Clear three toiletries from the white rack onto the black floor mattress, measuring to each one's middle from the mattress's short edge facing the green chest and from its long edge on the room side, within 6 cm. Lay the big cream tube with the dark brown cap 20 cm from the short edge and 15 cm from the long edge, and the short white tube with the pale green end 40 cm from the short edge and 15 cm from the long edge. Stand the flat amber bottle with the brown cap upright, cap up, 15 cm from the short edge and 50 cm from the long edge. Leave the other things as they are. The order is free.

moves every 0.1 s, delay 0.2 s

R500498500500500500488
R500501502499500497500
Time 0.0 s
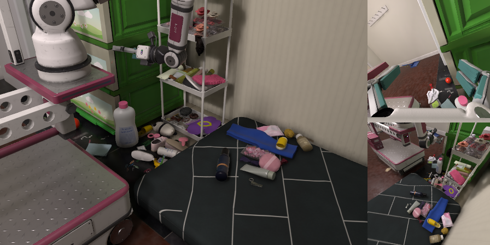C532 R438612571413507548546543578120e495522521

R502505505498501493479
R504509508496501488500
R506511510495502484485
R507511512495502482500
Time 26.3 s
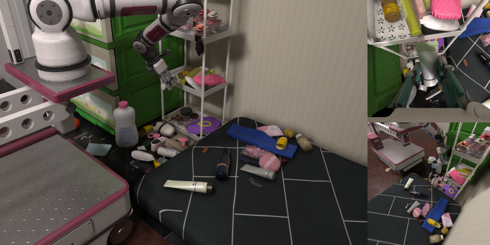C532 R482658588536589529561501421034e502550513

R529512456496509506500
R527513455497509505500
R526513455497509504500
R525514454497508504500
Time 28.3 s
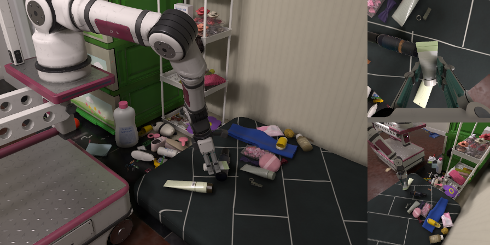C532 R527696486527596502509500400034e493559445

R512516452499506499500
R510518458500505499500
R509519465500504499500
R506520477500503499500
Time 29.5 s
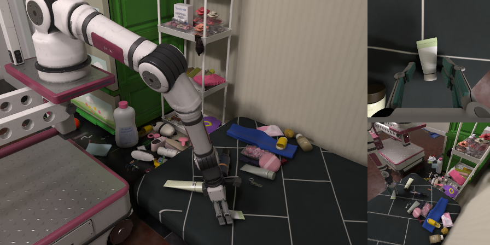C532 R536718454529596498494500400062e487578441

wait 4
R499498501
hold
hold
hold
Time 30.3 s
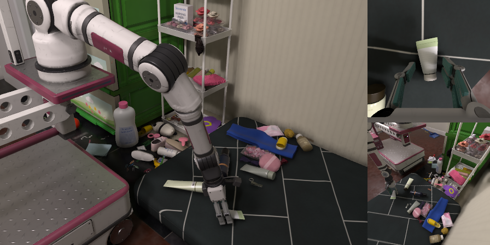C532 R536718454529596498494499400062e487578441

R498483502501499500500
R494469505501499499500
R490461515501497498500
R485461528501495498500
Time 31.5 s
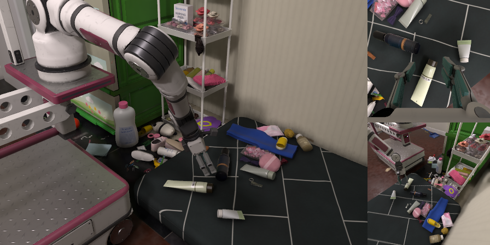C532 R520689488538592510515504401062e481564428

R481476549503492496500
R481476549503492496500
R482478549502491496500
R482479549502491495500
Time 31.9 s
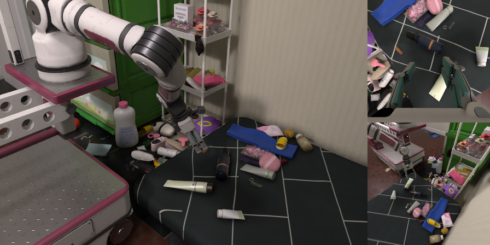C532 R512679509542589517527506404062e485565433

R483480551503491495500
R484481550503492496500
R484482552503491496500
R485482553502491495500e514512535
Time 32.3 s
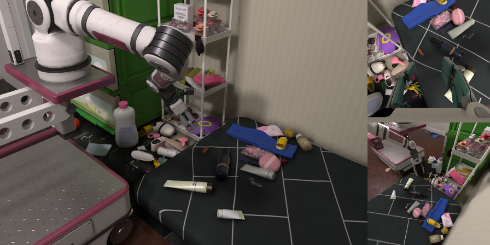C532 R504671531545585526540507409062e491567442

R486484553502491495500
R486485553503491495500
R487486553503491495500
R488487553503491495500
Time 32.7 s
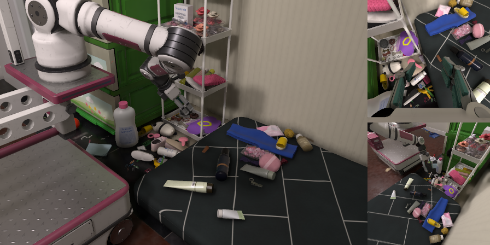C532 R497664554546581535553506415062e497572458

R488489554503491495500
R488489555503490495500
R488489555502490495500
R489489554502490495500
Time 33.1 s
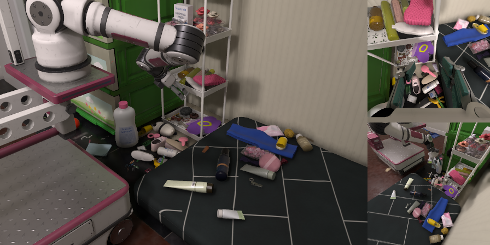C532 R492660578547576545564505424062e501575477

R489489554503490495500
R489490554503491495500
R491492554503491496500
R496493555503492496500
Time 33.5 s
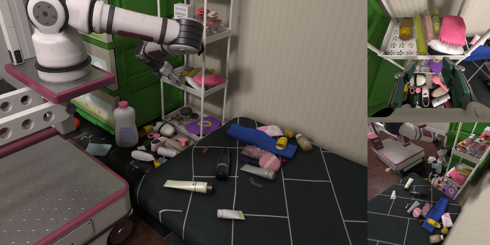C532 R487656601545572554575502434062e502575498

R504496552502494497500
R510499548501496498500
R512501537
R511501524501499499500e494505514
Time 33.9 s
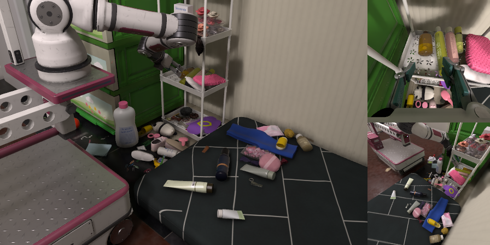C532 R487655625542568560582500442062e499575516

R507501512
hold
hold
R501498499
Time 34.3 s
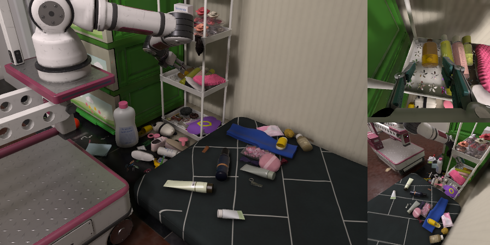C532 R490656635542567561582500443062e496576524

R502499501
R508502510501500499500
R513506519503500499500
R515509522502500499500
R515509520501500499500
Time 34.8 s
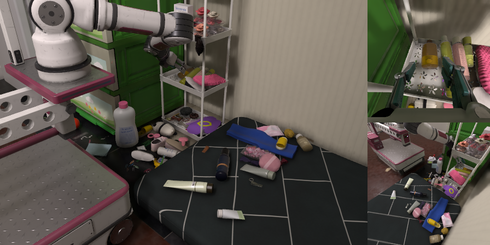C532 R492657636543566562582500443062e495576525

R511507515
R507506509
R504506506
R504506505
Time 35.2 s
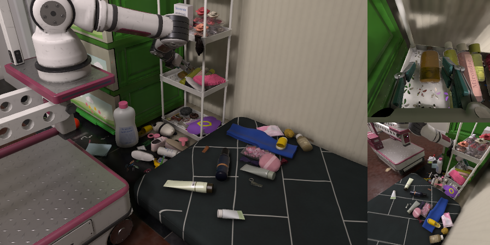C532 R498661645543565563582500443062e492580531

R504506505
R504506505
R504507505
R503506505e495501507
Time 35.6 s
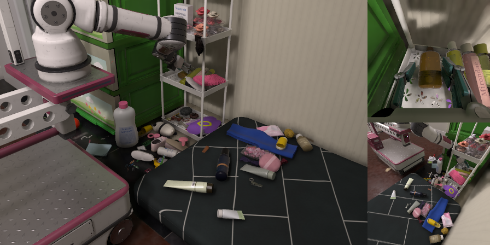C532 R500665648543564563582500443062e490582534

Re497498506
hold
hold
R500499500500500500478
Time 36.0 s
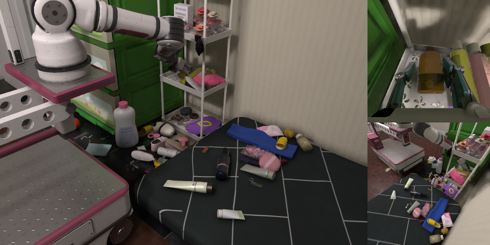C532 R501668650543564563582500443062e488583536

hold
hold
R499499500
hold
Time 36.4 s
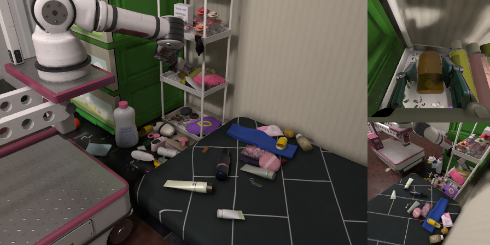C532 R501668650544564563582499443054e488582537

hold
R495488494
R490476487
R488469481
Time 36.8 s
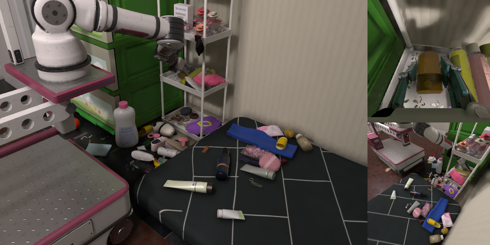C532 R501667649544565563582499443053e488582537

R483470477500499500500
R476476470501497500500
R469485463501496500500
R465491459500496499500
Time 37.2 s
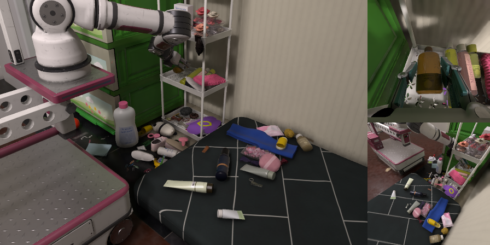C532 R494656641543564564583500444053e494575529

R465493459500496499500
R465495457500495500500
R467496456501496500500
R475501452501499500500
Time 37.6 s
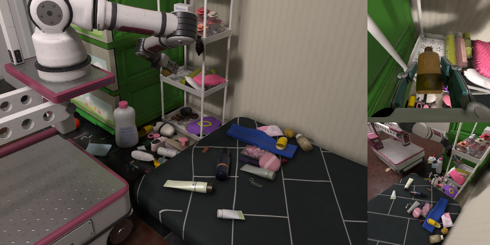C532 R480653623539564567586500450053e499574517

R484508449500502500500
R497515449500506500500
R507520450500509500500
R514523451499511500500
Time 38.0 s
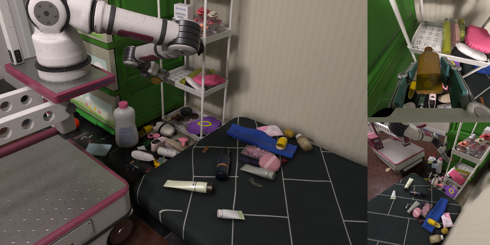C532 R471655602539563567587500450053e501578503

R516524452499511500500e497510470
R517524454500510500500e499502478
R518525453500510500500e497504474
R519526455499509500500
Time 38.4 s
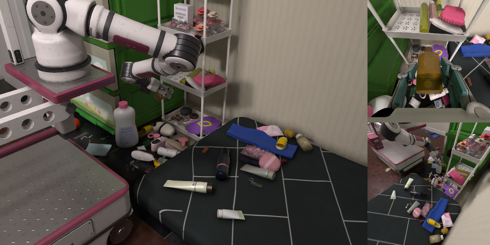C532 R477666581548564560578500437053e499585488

R520527457499508501500
R521529459499507501500
R522530460499506500500
R523532461500504500500
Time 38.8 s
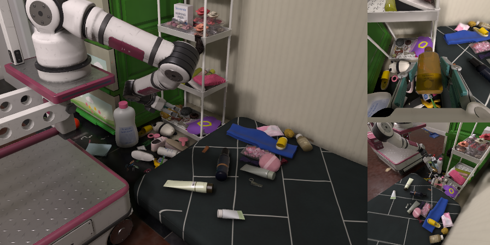C532 R485679562555564553569500428053e497587475

R523531464500503500500e492505479
R524533465499502501500
R524533467499502501500
R521532470
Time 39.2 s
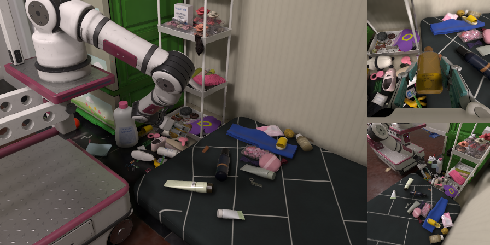C532 R496694545558565549565500424053e493590463

R516530476499501500500
R510525485
R506521492500501499500
R502518496
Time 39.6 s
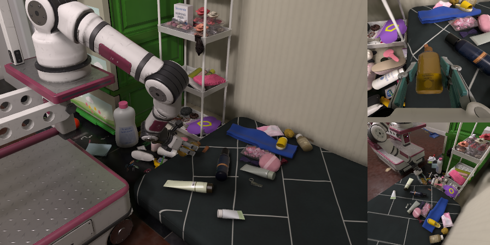C532 R505708534559565548563500422053e488595457

R500516498501501499529
R500509500
R499502500500500500500
hold
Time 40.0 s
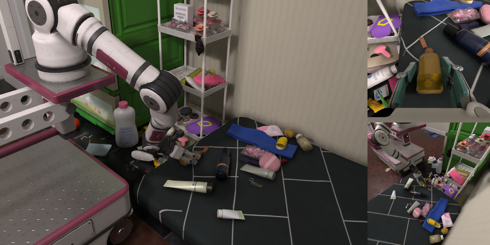C532 R505717532560564548562500422066e484602457

hold
hold
hold
hold
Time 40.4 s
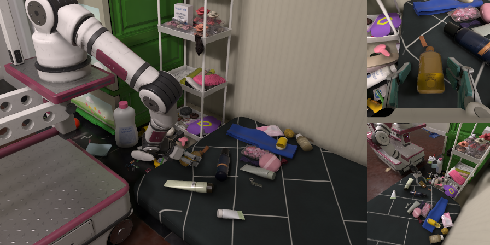C532 R505717532560564548562500422082e484603457

hold
hold
hold
hold
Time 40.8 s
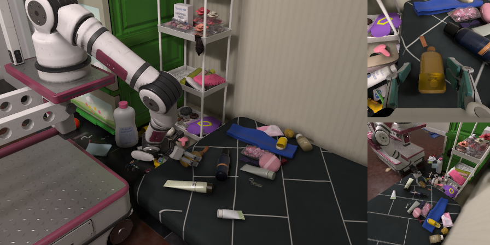C532 R505717532560564548562500422082e484603458

R500498500
hold
hold
hold
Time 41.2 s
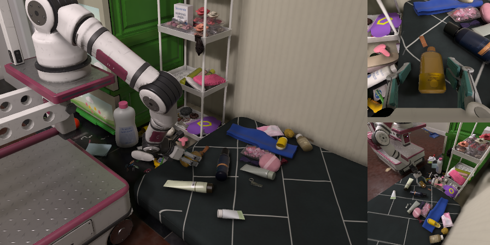C532 R506717532560564548562500422082e484603458

hold
R500498500497500504500e509491508
R501499500494500508500
R502499500491499510500
